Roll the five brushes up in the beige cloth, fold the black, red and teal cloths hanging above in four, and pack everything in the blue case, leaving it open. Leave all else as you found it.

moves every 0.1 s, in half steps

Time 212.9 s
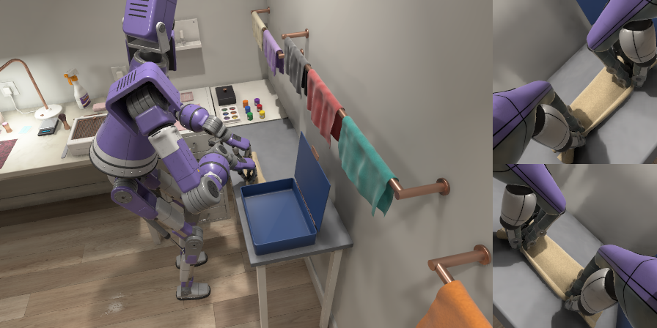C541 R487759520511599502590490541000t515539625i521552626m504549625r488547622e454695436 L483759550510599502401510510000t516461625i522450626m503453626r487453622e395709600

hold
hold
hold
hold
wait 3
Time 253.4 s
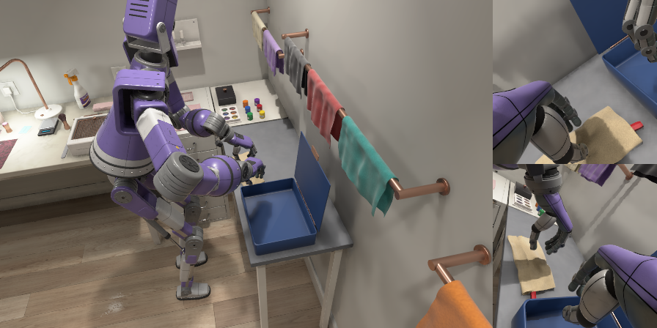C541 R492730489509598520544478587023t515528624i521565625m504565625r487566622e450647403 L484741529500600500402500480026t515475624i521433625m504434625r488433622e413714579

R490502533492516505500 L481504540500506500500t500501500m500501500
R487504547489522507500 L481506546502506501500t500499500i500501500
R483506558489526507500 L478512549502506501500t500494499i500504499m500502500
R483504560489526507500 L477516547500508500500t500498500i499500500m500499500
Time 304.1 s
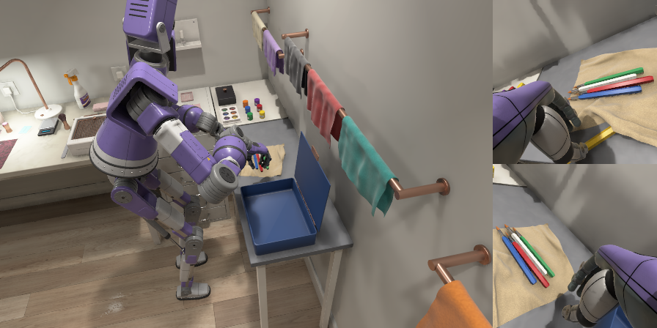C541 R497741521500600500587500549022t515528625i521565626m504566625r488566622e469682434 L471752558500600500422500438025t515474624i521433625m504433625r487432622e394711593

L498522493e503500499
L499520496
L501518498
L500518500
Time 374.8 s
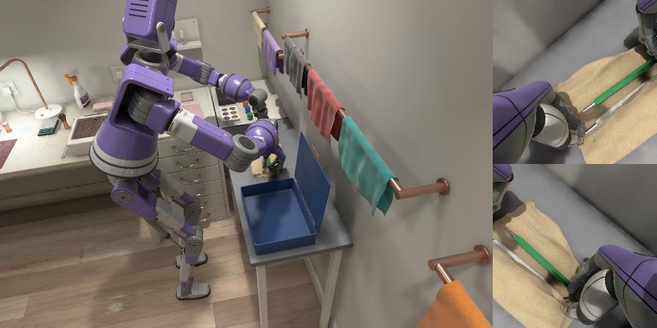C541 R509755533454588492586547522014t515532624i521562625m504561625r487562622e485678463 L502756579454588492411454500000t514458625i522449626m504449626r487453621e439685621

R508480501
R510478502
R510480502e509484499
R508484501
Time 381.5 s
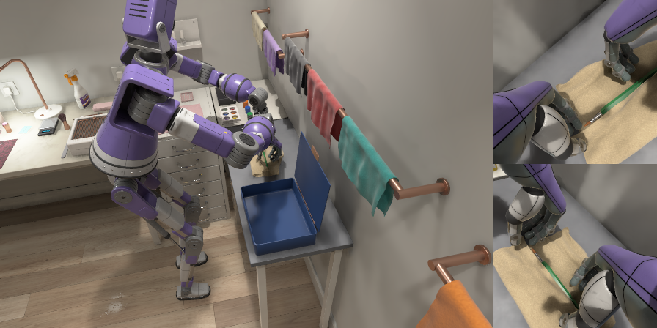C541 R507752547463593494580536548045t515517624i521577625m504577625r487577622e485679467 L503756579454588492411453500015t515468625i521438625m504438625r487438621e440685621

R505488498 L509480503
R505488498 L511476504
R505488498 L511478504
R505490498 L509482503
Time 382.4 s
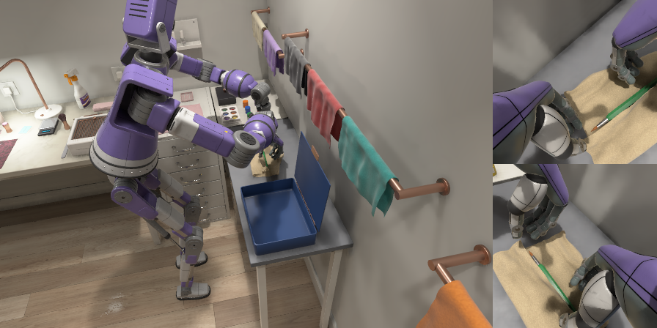C541 R508749546463593494580536548045t515517624i521577625m504577625r487577622e486677466 L505750580454588492411454500015t515468625i521438625m504438625r487438621e442683621

R503500499501500498500t500506500i500495500m500495500r500494500 L503500499501500498500t500504500i500496500m500496500r500495500
R504500499500500494500i500490500m500489500 L505498498500502494500
R508500496500502489500t500505500i500496500m500494500r500494500 L510496495500504487500
R510498495501504485500t500504500i500495500m500495500r500495500 L517496495502504482500r500499500
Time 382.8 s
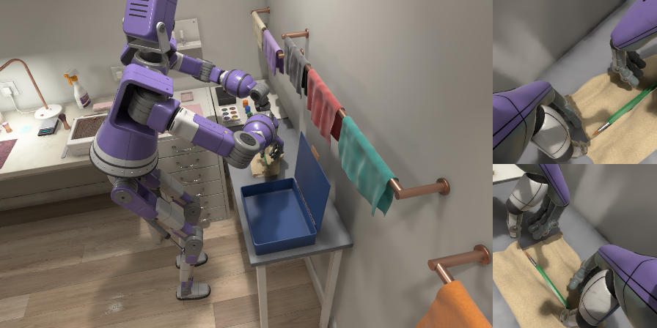C541 R509749546468594494583531547032t515523624i521570625m504569625r487570622e486677466 L507750580459591493409459502023t515472625i521434625m504434625r487433622e441683621

R515498493503506480500t500503500 L522496493502504475500
R517498493504506478500t500504500 L522498491502506471500
R515502493504504478500t500502500e498502487 L522500491504506472500
R515506493501504479500t500505499i500497499m500498499 L522504491503506474500
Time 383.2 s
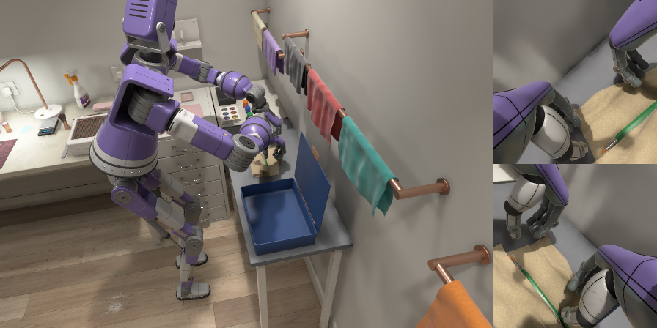C541 R513749544482598497588517545025t515526624i521567625m504567625r487567622e485678463 L513750578477597496403477504023t515472625i521434625m504434625r487433622e438684622

R512510496502504482500t500501500i500499500m500499500 L519510488502506477500
R512514496502504484500t500504499i500498500m500499500 L517514489501506479500
R508518496503504486500t500498501i500502501m500501501 L517516489503504480500
R507516498503502486500t500499500i500501500 L514518490502504482500
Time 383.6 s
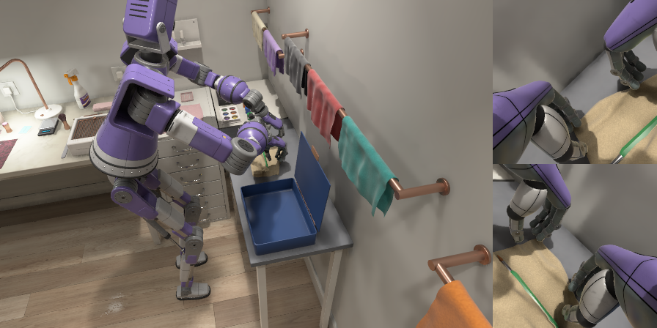C541 R516752544493600499590507542023t515528624i521566625m504566625r487567622e483680462 L517752576491600499401491508023t515472625i521434625m504434625r487433622e436687621

R507514498502502488500 L512516491502504484500
R507512498502502490500 L509514493502504488500
R504508499501502492500 L508508495502502490500
R503506499 L506506496
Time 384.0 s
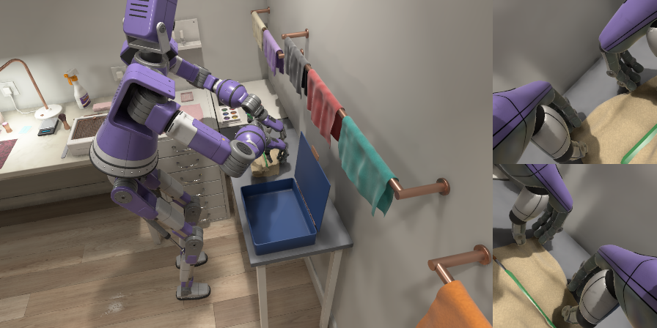C541 R517754543500600500591500541024t515528624i521566625m504566626r487567622e482683462 L519755575499600500401499510023t515472625i521434625m504434625r487433622e435689620

hold
hold
L500500500
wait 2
R500502500 L500502500
R500504500 L500504500
R499510502 L500508500
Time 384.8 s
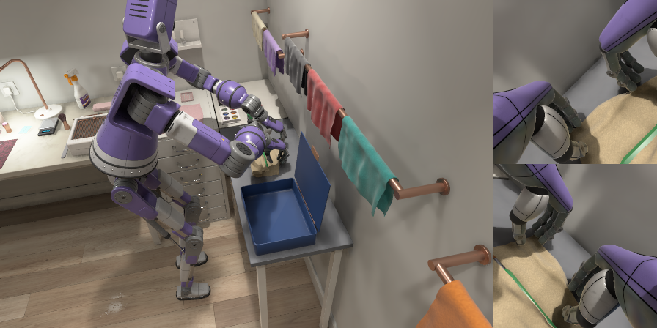C541 R517755543500600500591500541024t515528624i521566625m504566626r487567622e481683462 L519755574500600499400500510023t515472625i521434625m504434625r487433622e435690619

R501514503 L500512500
R501516503 L500514500e503500497
R500516500 L501516498e503500497
R500516500 L503514499
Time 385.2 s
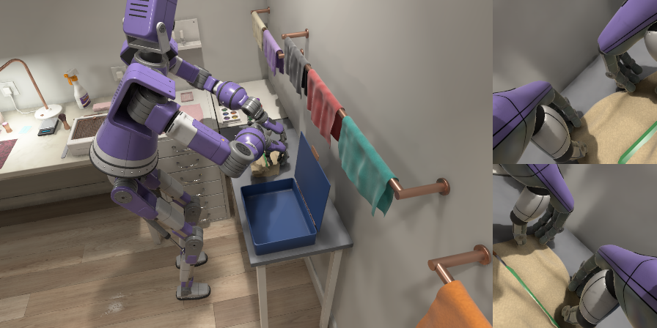C541 R517758544500600500591500541024t515528624i521566625m504566626r487567622e481685463 L519758574500600500401500510023t515472625i521434625m504434625r487433622e435690618

R500516500 L501514498
R500510500 L500510500
R500506500 L500508500
hold
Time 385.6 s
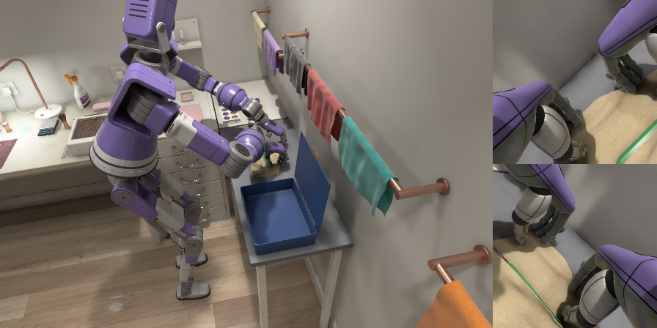C541 R517760544500600500591500541024t515528624i521566625m504566625r487567622e480685464 L519760574500600499401500510023t515472625i521434625m504434625r487433622e435691618

R500504500 Lm500499500
Lt500501499
Ri500501501
Rt500501501i500499501m500497500r500496500 Lt500496500i500502500m500502500r500503500
Rt500503500i500496500m500495500r500494500 Li500504500m500504500r500505500
Rt500504500i500495500m500495500r500494500 Li500504500m500504500r500505500
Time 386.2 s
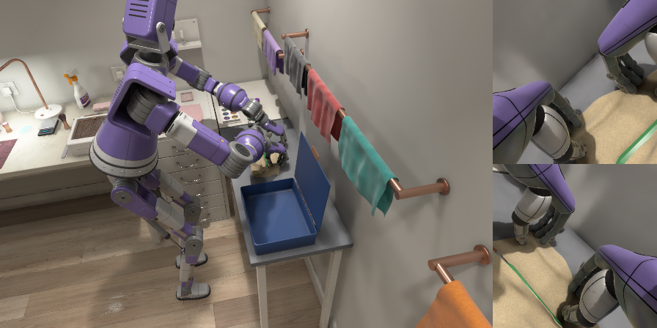C541 R518760544500600500591500541020t515529624i521564626m504563625r487564622e480686464 L520760574500600499401500510019t515471624i521436625m504436625r487436622e435691618

Rt500505500i500495500m500495500r500494500 Lt500495500i500505500m500505500r500505500
Ri500495500m500495500r500494500 Lt500495500i500504500m500505500r500505500
Rt500504500i500495500m500495500r500494500 Lt500495500i500505500m500505500r500505500
Rt499504500i500495500m500495500r500494499 Lt500494500i500505500m500505500r500505500
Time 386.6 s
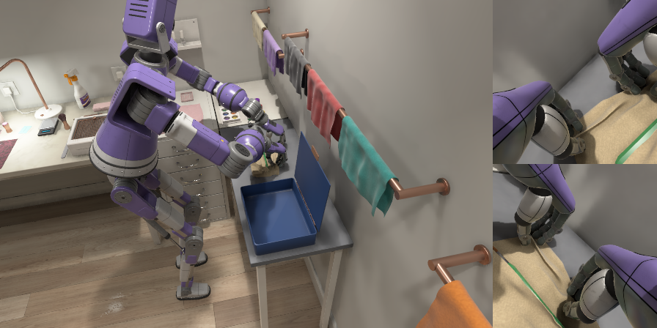C541 R517760544500600500591500541009t516534624i521558625m504557625r487556622e480686464 L519760574500600499401500510010t514467625i521442625m504442625r487442622e435691618

Rt499505500i500495500m500495500r500494499 Lt501494500i500505500m500505500r500505500
Rt500505500i500495500m500494500r500494500 Lt501493499i500505500m500505500r500505500
Rt500505500i500495500m500494500r500495500 Lt500492499i500505500m500505500r500505500
Rt500505500i500495499m500494500 Lt500492499i500505499m500505500r500505500
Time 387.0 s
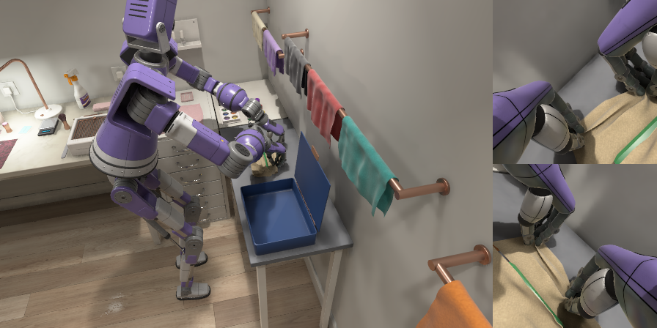C541 R518760544500600500591500541000t515538625i521552626m504550626r487549622e480686464 L519760574500600499401500510000t515461625i521448626m504449625r487448622e435691618

Rt500507500i500495499 Li500506499m500505500r500505500
Rt500506499i500497499m500498499 Lt500495499i499503499m500501500
Rt501509497i499494498m501497498 Lt501491497i499506498m501502499
Rt501513495i499491497m501495497 Lt501487495i499508497m501503498
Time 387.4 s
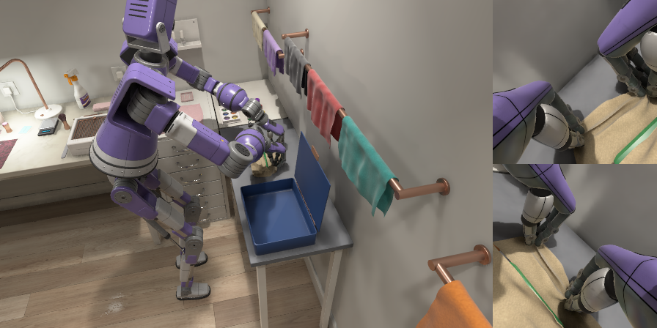C541 R517760544500600500591500541000t515539626i522552626m504549626r487547621e480685464 L520760574500600499401500510000t515461626i521448626m504451626r487453622e435691618

Lt501487496
Rm500495498
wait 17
R499504497 L499504502
R499502497 L497500501
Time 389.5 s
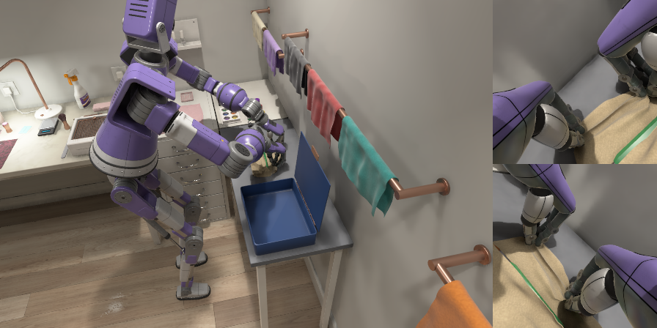C541 R517760544500600500591500541000t515539625i522550626m503548626r487547621e480686464 L519760574500600499401500510000t515460625i522448626m504451626r487453622e435691618

R497498497 L496496501
R497494497 L494488500
R494488498 L494484500
R496486499 L494482500
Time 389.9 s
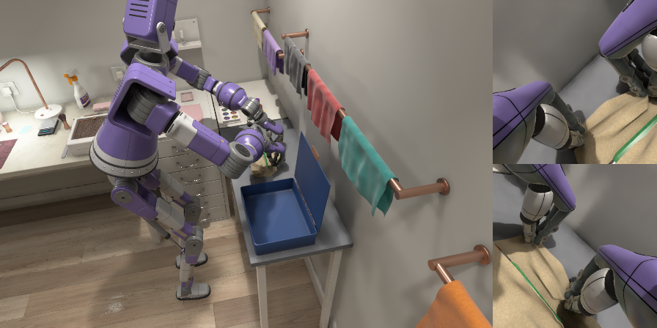C541 R517758543500600500591500541000t515539625i522550626m503548626r487547621e480685463 L518758574500600499400500510000t515460625i522448626m504451626r487453622e435690619

R494488498 L493484502
R496490499 L494484500
R496494499 L496488501
R498496499 L498492499
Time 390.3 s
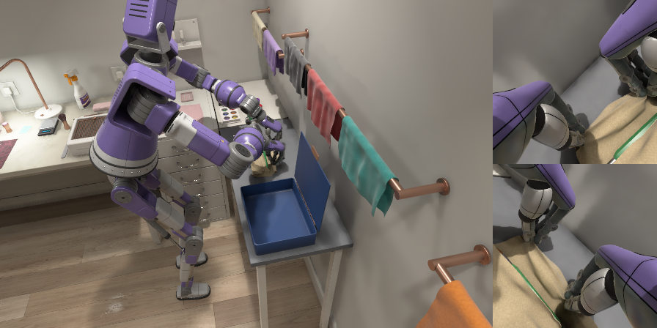C541 R516756543500600500591500541000t515539625i522550626m503548626r487547621e480685462 L517755574500600500401500510000t515460625i522448626m504451626r487453622e434689620

hold
hold
hold
R498500499501500498500 L496498501501500498500
R494498498501500496500e501496496 L494494500501502496500
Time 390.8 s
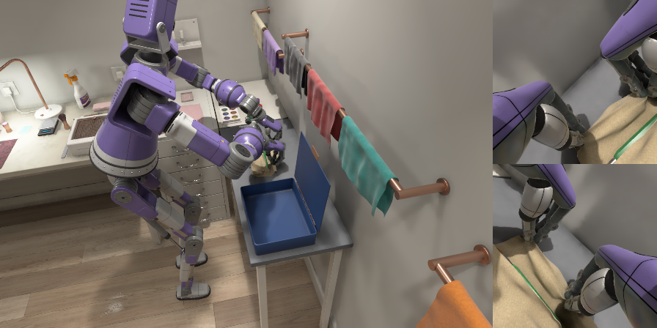C541 R516756543500600500591500541000t515539625i522550626m503548626r487547621e480685462 L517754574500600500401500510000t515460625i522448626m504451626r487453622e433689621

R491494497500498494500 L487490500502502494500
R490492498501498492500 L484488498501502492500
R486494497502498490500 L477486498502502490500
R482494496502498488500 L474484497502502488500
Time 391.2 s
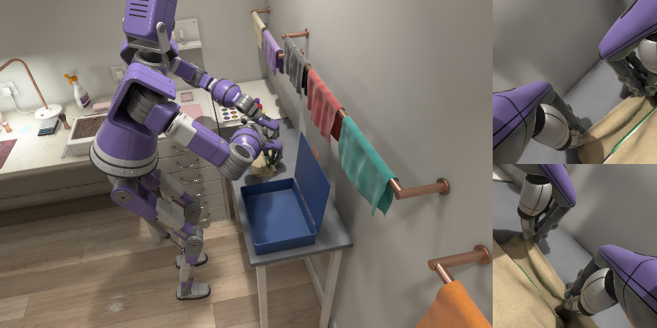C541 R514755543506600501591494542000t515539625i522550626m503548626r487547621e480685460 L514751574506600501401506512000t515460625i522448626m504451626r487453622e429689623

R481492495500498487500 L469486497502502488500
R480494497500498487500 L469490497503502486500
R480496497503498486500 L469494497503502486500
R481500495503498486500 L467498497503502486500
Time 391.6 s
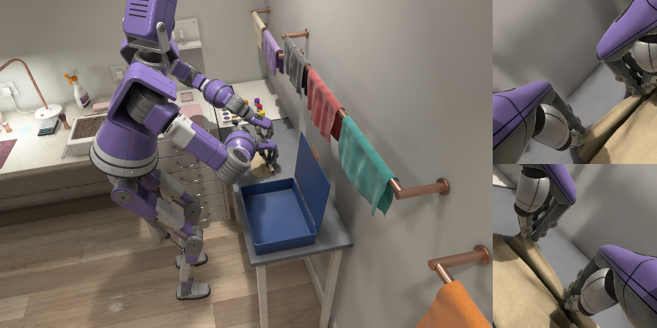C541 R510753542515599502589485543000t515539625i522550626m503548626r487547621e477687457 L508749573515599502402515513000t515460625i522448626m504451626r487453622e422689625

R479500494501498485500 L465504496503502486500
R478502496501498485500 L465508496503504486500
R478504496501498485500 L469512497503504486500e465504502
R478506496503498486500 L471516498503502486500
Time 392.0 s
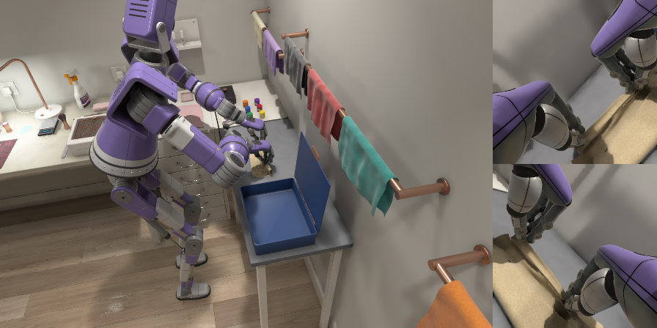C541 R506753541525597504586476545000t515539625i522550626m503548626r487547621e474690456 L502750572525597504404524516000t515460625i522448626m504451626r487453622e414691626

R480508497503498486500 L473518499503502486500
R480508497500496487500 L475516498502502488500
R482508496500498489500e492508499 L479516499504502489500
R484508496502498490500 L483514500503502491500
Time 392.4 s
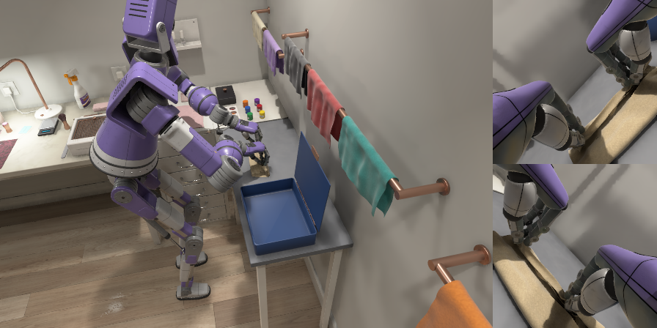C541 R502754541533594505583468546000t515539625i522550626m503548626r487547621e471693455 L497753572533594505407532517000t515460625i522448626m504451626r487453622e407693625

R490506498 L487510500
R494504498499498496500 L492506499501500496500
R498502499
hold
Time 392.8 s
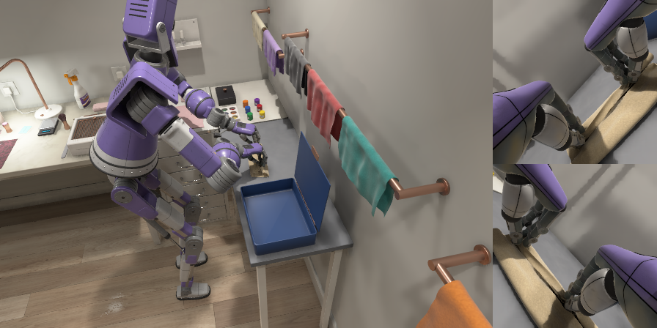C541 R501755541537593506581465547000t515539625i522550626m503548626r487547621e470694455 L495755572536593506408535518000t515460625i522448626m504451626r487453622e404694624

hold
hold
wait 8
L499502502
hold
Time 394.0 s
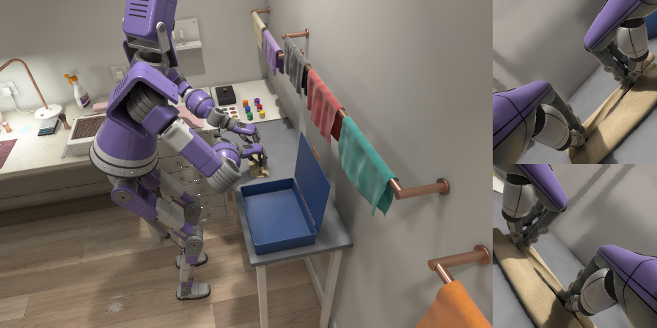C541 R501755541537593506581465547000t515539625i522550626m503548626r487547621e470694455 L495755572537593506408535518000t515460625i522448626m504451626r487453622e404694624

hold
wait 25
R498502499
L498502499
R498504499 L498506499
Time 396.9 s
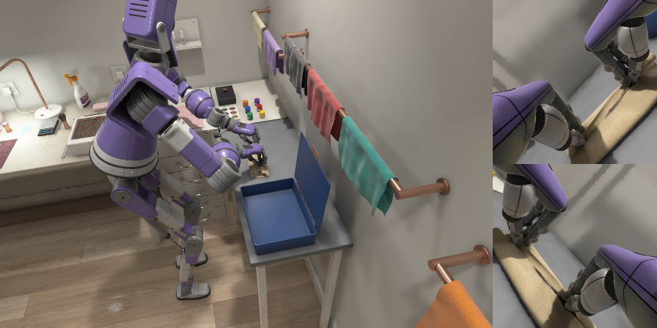C541 R501756541537593506581465547000t515539625i522550626m503548626r487547621e470694455 L495755572537593506408535518000t515460625i522448626m504451626r487453622e404694624

R498504499 L497506501
R496506499 L497506501
hold
hold
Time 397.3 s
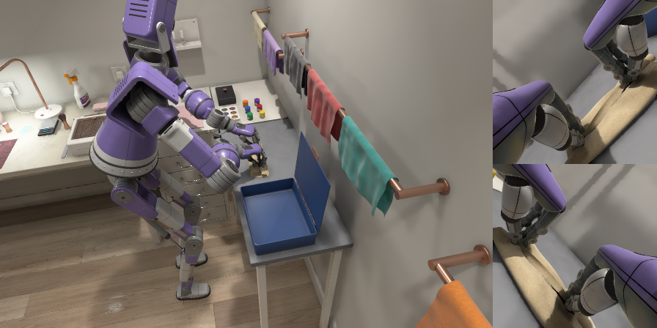C541 R500756541537593506581465547000t515539625i522550626m503548626r487547621e469694455 L495756572537593506408535518000t515460625i522448626m504451626r487453622e403694623

L500502500
hold
hold
hold
